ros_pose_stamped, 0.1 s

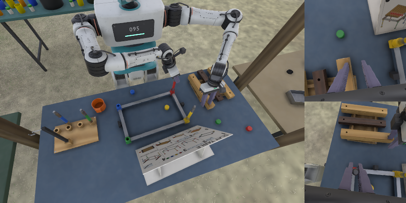R 304 214 164, -2 40 -91, 100 5 0, 15. L 462 373 71, 20 2 -98, 8 -100 0, 40. Base. Camera 806 -91 854, -48 15 -86, 25 97 3
right_pose: {position: {x: 0.3040, y: 0.2142, z: 0.1645}, orientation: {x: -0.676, y: -0.707, z: -0.142, w: 0.150}}
right_gripper: {position: 0.0151}
left_pose: {position: {x: 0.4621, y: 0.3733, z: 0.0709}, orientation: {x: -0.994, y: -0.038, z: -0.102, w: 0.004}}
left_gripper: {position: 0.0400}
base: {forward: 0.0000, left: 0.0000, turn_left: 0.000}

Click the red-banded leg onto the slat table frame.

right_pose: {position: {x: 0.3040, y: 0.2142, z: 0.1515}, orientation: {x: -0.677, y: -0.707, z: -0.142, w: 0.148}}
right_gripper: {position: 0.0000}
left_pose: {position: {x: 0.4623, y: 0.3734, z: 0.0704}, orientation: {x: -0.994, y: -0.038, z: -0.102, w: 0.003}}
base: {forward: -0.0001, left: 0.0000, turn_left: 0.000}
